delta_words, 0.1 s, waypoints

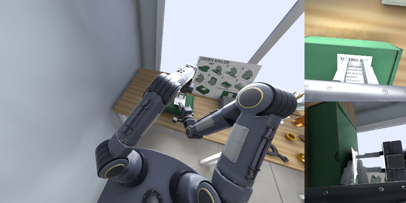R 194 573 418, -12 22 97, 8 -97 23, 8. L 219 580 504, 0 100 0, 95 0 -31, 30. Base. Camera 1447, 0 79 62, 100 0 0

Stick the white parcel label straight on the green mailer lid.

R right 0 tipaway 0 open 1 L left 1 down 5 tipaway 0 open 1 B500500500
